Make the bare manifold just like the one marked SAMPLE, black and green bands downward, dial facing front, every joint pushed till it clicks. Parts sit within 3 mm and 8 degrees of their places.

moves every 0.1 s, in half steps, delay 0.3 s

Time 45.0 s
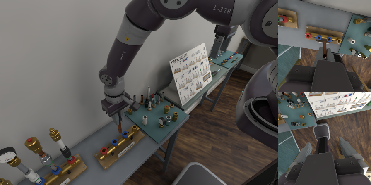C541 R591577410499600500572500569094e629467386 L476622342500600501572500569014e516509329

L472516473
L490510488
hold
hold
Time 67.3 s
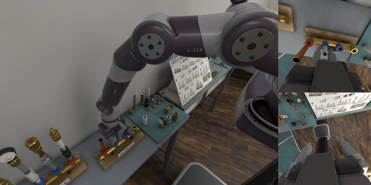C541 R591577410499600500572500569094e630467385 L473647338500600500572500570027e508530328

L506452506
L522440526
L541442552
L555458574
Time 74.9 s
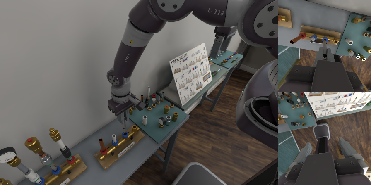C541 R591577410499600500572500569094e630467385 L482626349499600500572500570014e517510335

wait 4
L503508501
L504518499
L504522499
L503520501
L503514501
L502508499
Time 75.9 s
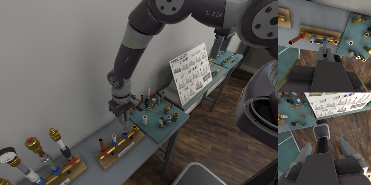C541 R591577410499600500572500569094e630467385 L483629349500600500572500570014e517512335

L502506499
L502508499
L503508501
L503506501
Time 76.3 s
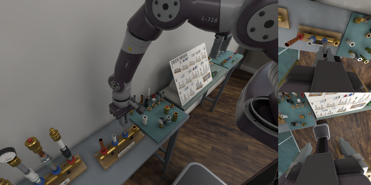C541 R591577410499600500572500569094e630467385 L483632349499600500572500570014e516514336

hold
hold
hold
L502510499
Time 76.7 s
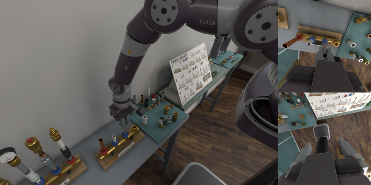C541 R591577410499600500572500569094e630467385 L483634349499600500572500570014e515516336

L502524499
L502530499
L503524501
L504516499
hold
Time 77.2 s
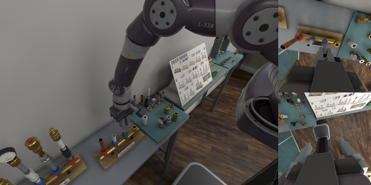C541 R591577410499600500572500569094e630467385 L483637349500600500572500570014e514518336

hold
hold
L503506498
L503498498
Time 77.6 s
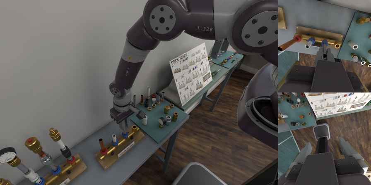C541 R592577410499600500572500569094e629467386 L483638349499600500572501570014e514520336

L502492499
L503490498
hold
hold
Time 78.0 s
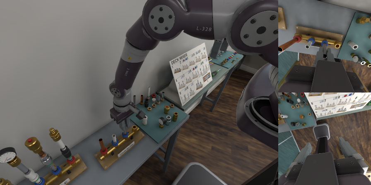C541 R591577410499600500572500569094e630467385 L482639349499600500572500570014e514520336

L503490501500500500513
hold
hold
hold
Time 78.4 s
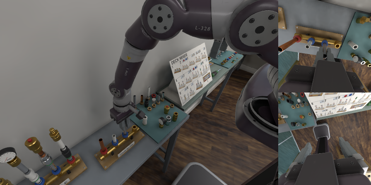C541 R591577410500600500572500569094e630467385 L482639349499600500572500570014e514520336

L502494499
L502474499
L508452502
L537446516500492500500
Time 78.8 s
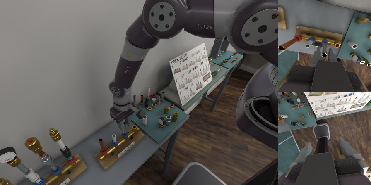C541 R591577410499600500572500569094e630467385 L483637349499600500572500570027e514519336

L571456532500484500500
L594476546500476500500
L602494550499472498513
L602506550499472498500
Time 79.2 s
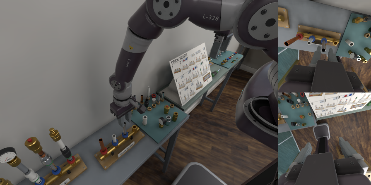C541 R591577410500600500572500569094e630467385 L485630351499600500570500571027e517512336

L601512549502472499500
L603516547502472499500
L603518547502472499500
L603524547502472499500
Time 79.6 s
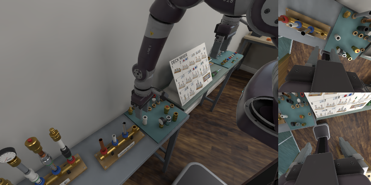C541 R591577410499600500572500569094e630467385 L505628361499600500556501583040e527506345

L601528549502470499500
L600536547501470497500
L594540546502472499500
L583548539500474500500
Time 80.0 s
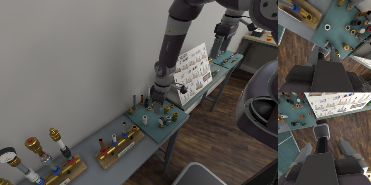C541 R591577410500600500572500569094e630467385 L525632371499600501538500592040e538507357

L568554534500476500500
L548552521502482499500
L525542510
L511524502
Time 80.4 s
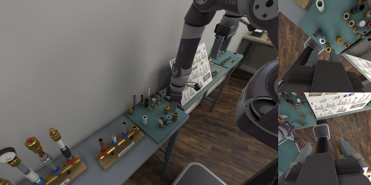C541 R591577410499600500572500569094e630467385 L544640380499600500519500598040e550514368

hold
L501498497500498500500
L501498497
hold
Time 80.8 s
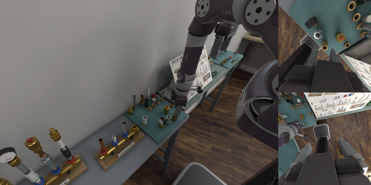C541 R591577410499600500572500569094e630467385 L550649384500600501511499599040e555522373

hold
hold
hold
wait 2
L499500498
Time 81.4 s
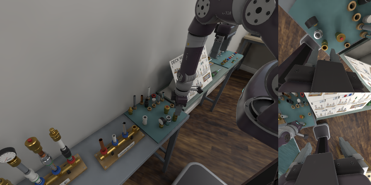C541 R591577410499600500572500569094e630467385 L550649384500600500510500599040e555522373

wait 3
L502512499
L502524499
Re500502500 L502532499e494532516
L502532499e494530516
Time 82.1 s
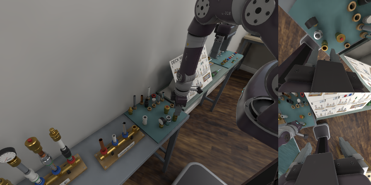C541 R591577410499600500572500569094e630467385 L550649384500600501510500599040e554523373

L502526499
L500516500
L499508498
L501502497
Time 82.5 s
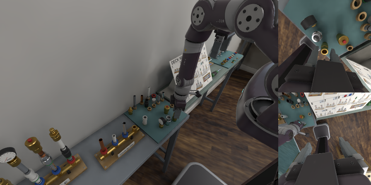C541 R591577410499600500572500569094e630468385 L550656384500600500510500599040e554529376

hold
hold
L502498499500500500460
hold
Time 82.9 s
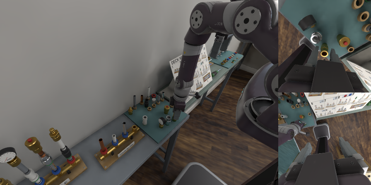C541 R591577410499600500572500569094e630468385 L550658384500600500510500599040e553531376

hold
hold
hold
hold
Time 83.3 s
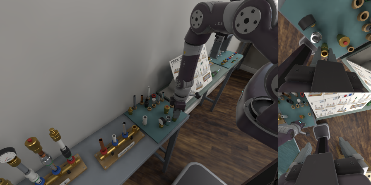C541 R591577410499600500572500569094e630468385 L550658384500600500510500599024e554531376

L498472497501502502500
Re497500502 L496442493501504502500e504446473
L485414488500508500500e502422456
L472402480500514500500e491412446
Re497500502 L455402472500518500500e477412446
L442410462497520499500
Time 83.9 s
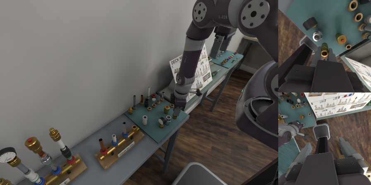C541 R591577410499600500572501569094e630467385 L549650383499600501512499599024e554526374

L430422455497520499500
L422432451498520501500
L417442447498520501500
L413448444498520501500
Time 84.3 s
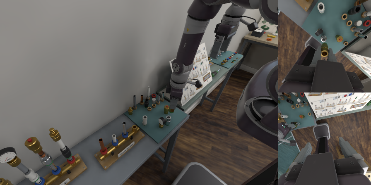C541 R591577410499600500572501569094e629467386 L539631377500600501525499597024e550508363

L409456442498520501500
L408462440498518501500
L406466440498518501500
L403470439498520501500
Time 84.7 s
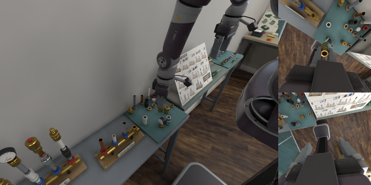C541 R591577410499600500572501569094e630467385 L522619366500600501539499592024e541498350

L405476438498520501500
L404482441499520503500
L403486439499520503500
L403488439499520503500
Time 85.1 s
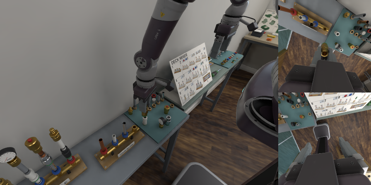C541 R591577410499600500572501569094e630467385 L502613354500600501551499586024e532495338

L403492439498518501500
L403498439498518501500
L409504442499518503500
L421510449499516503500
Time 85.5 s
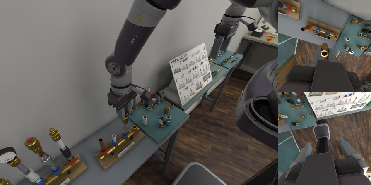C541 R591577410499600500572501569094e630467385 L482611341500600501563499578024e524497328

L443514463499510503500
L466516477
L485510491499502503500
L498502497
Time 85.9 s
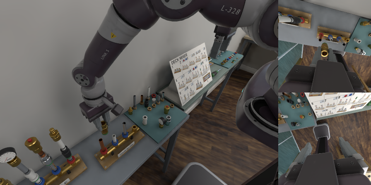C541 R591577410499600500572500569094e630467385 L464613330501600501571499570024e515506321

hold
hold
hold
hold
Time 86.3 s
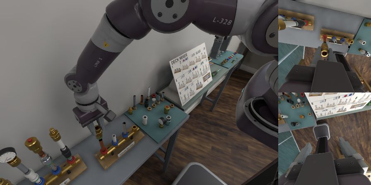C541 R591577410499600500572500569094e630467385 L461615328499600500572500569024e512510319

L504496502
hold
hold
hold
hold
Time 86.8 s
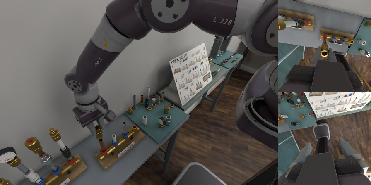C541 R591577410499600500572500569094e630467385 L461615328499600500572500569024e512510319

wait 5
L503508501498500501500
L501520502
L501524502
L503518501
L504512499
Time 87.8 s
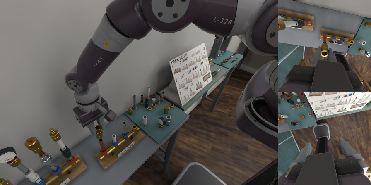C541 R591577410499600500572500569094e630467385 L461615328499600500572500569024e512510320

L504508499
L503504501
L502504499
L502506499
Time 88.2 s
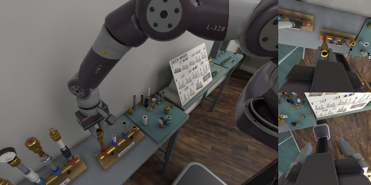C541 R591577410499600500572500569094e630467385 L461620328499600500572501569024e511514320

L503508501
hold
hold
hold
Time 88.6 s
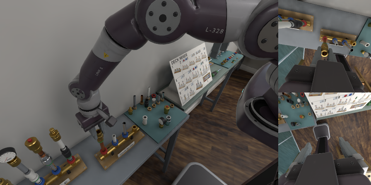C541 R591577410499600500572500569094e630467385 L461622328499600500572501569024e510515320

hold
hold
hold
L504496499
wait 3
L503510501
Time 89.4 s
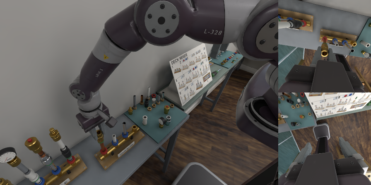C541 R591577410499600500572500569094e630467385 L461623328499600500572501569024e510516320

L503522501
L503526501
L503524501
L504526499
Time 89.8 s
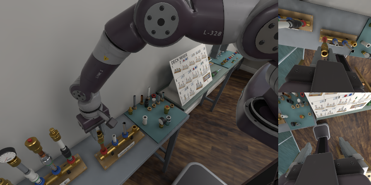C541 R591577410499600500572500569094e630467385 L461625328499600499572501569024e510516320

hold
hold
hold
L503510501
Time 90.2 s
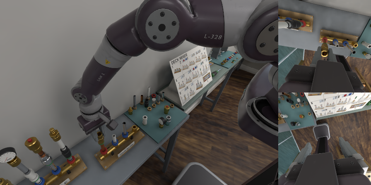C541 R592577410499600500572501569094e629467386 L461626328498600500572501569024e509519320

L503498501
L503492501
L504488502
hold
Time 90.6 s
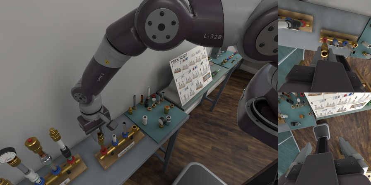C541 R591577410499600500572500569094e629467386 L461626328498600500572501569024e509519320

hold
hold
L503488501
L503488501500500500513
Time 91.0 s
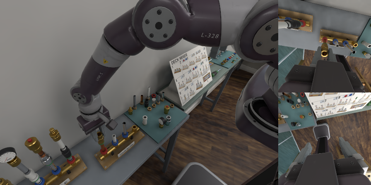C541 R590577410500600500572500569094e630467385 L461626328499600500572501569024e509518320

hold
hold
hold
L503496501
L508476504
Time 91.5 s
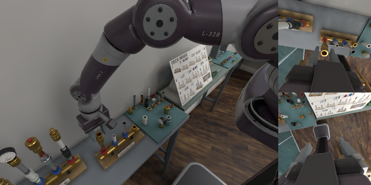C541 R591577410499600500572500569094e630467385 L461624329499600500572501569037e510517320

L516456513
L543462541
L570484567500500500503
L584504581
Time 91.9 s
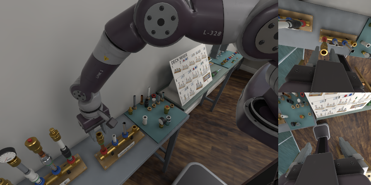C541 R591577410500600500572500569094e630467385 L461623329499600500572501569037e510515321

L584516584
L583526582
L580532579
L582538578
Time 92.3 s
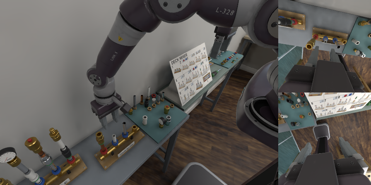C541 R591577410499600500572500569094e630467385 L473619341498600500572501569040e516508328

L581544576
L577552574
L572560570
L562570562
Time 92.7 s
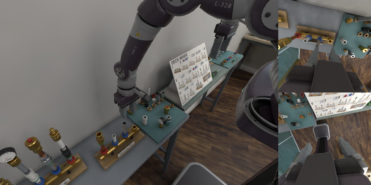C541 R591577410500600500572500569094e630467385 L489625358499600499572501569040e522509340

L549574549
L531566530
L516550513
L507528503
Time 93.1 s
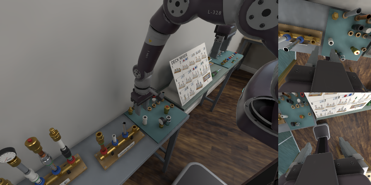C541 R591577410499600500572500569094e630467385 L503638372499600499572501569040e528518353

hold
hold
hold
hold
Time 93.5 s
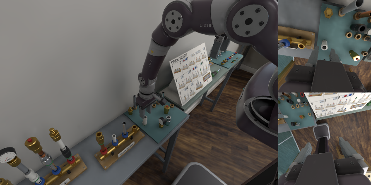C541 R591577410499600500572500569094e630467385 L507649377499600500572501569040e529527357

hold
L501500497
hold
L501500497
hold
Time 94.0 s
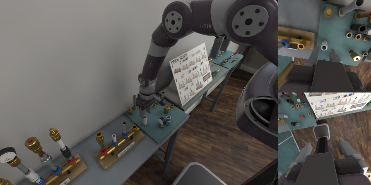C541 R591577410499600500572500569094e630467385 L507649377499600500572500569040e529527357

hold
L502514499
L502528499
L502538499
L500536500
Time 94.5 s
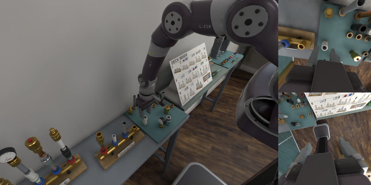C541 R591577410499600500572500569094e630467385 L507649376499600500572500569040e528527357

L500530500
L502520499
hold
L502502499
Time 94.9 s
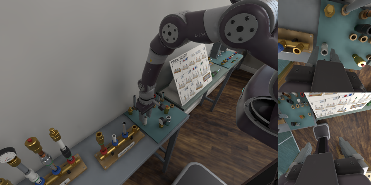C541 R591577410499600500572500569094e630467385 L507657376499600500572500569040e527534358

hold
L502498499502500499460
hold
hold
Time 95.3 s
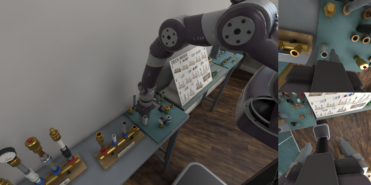C541 R591577410499600500572500569094e630467385 L507659376499600500572500569040e527537358

hold
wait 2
L499472498
L498442497
L493412490
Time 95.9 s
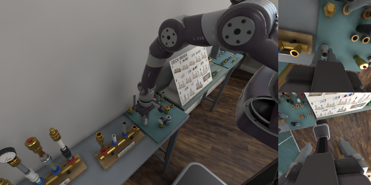C541 R591577410499600500572500569094e630467385 L507659376500600501572500569024e527537358

L488398482
L478396469
L466400460
L453410447
